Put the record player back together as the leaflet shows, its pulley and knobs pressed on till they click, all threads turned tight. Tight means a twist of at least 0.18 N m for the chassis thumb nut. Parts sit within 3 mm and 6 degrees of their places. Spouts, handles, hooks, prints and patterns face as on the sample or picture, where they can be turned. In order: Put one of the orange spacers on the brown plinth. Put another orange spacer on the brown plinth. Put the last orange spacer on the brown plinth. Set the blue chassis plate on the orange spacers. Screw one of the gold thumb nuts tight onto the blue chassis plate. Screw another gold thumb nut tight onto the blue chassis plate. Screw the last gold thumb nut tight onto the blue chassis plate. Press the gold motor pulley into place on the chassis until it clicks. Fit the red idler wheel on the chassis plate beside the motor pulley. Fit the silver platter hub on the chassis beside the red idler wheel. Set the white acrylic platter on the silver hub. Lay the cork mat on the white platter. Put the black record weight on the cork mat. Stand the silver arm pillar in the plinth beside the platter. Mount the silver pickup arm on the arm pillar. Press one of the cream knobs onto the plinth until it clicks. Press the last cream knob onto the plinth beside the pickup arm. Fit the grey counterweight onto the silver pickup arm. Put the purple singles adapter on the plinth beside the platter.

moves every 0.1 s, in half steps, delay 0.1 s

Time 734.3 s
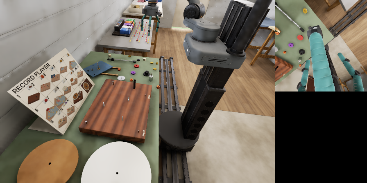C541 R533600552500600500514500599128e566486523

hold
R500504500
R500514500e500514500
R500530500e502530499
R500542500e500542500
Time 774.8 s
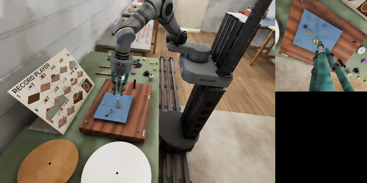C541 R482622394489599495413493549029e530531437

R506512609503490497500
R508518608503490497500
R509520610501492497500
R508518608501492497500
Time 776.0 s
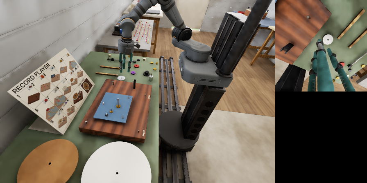C541 R487634465494600497404495528044e537525479

R506520609502492499500
R505520607502490499500
R508518608502490499500
R506518609502490499500
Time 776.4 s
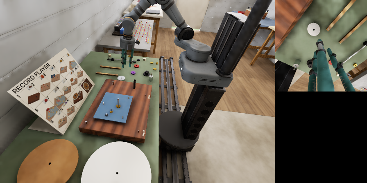C541 R488638488495600497402496522044e538527492

R506518609503490497500
R506518609503492497500
R507518606502492499500
R508520608502490499500
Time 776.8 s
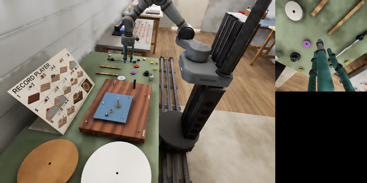C541 R490642512497600498401497515044e537530505

R508520608502490499500
R506518609502490499500
R506518609502492499500
R506518609502492499500
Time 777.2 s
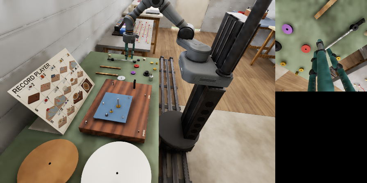C541 R491646535498600498400498508044e536537519

R506520609504490499500
R505520607504490499500
R503518601502490499500
R503514582
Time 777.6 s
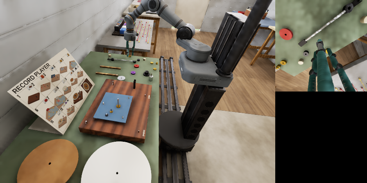C541 R493650558500600498400500500044e535546531

R504510556503496501500
R502504527
hold
R498500501502500499500
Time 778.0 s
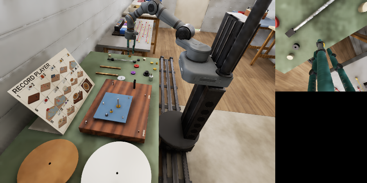C541 R493651566499600499400499498044e536550535

hold
hold
R499508503
R499520503
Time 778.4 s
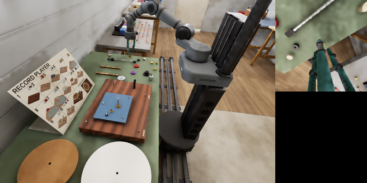C541 R493652566500600500400500498044e535551535

R499532503e498526507
R499538503
R499530503
R498518501500500500460
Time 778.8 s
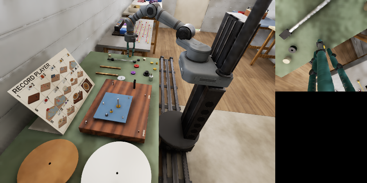C541 R493659567500600500400500498044e534556536

R499508498500500500460
R500502500501500502460
R500500500501500502464
hold
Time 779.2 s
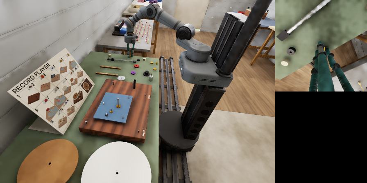C541 R493660566499600500400499498026e534556536

hold
R499480498500498500500
R499458492500494500500
R495442463500488500500
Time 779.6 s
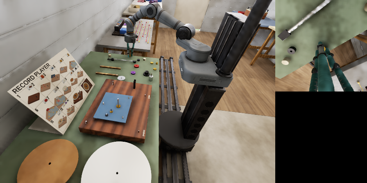C541 R492657566499600500400499497025e535555536

R490440431499484498500
R483456408499480498500
R480476394499478498500
R481488392499480498500
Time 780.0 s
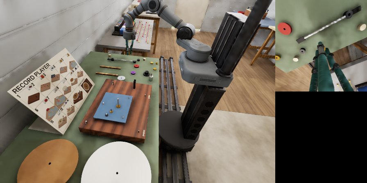C541 R489647548499600500402499482025e535542524

R481488392500480500500
R483486389498480501500
R483486389497480499500e491484441
R481486392497480499500
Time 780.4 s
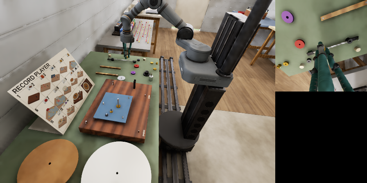C541 R485644524499600500405499468025e533536511

R481488392500480500500
R481486392500480500500
R481486392499480498500
R479486392497480499500
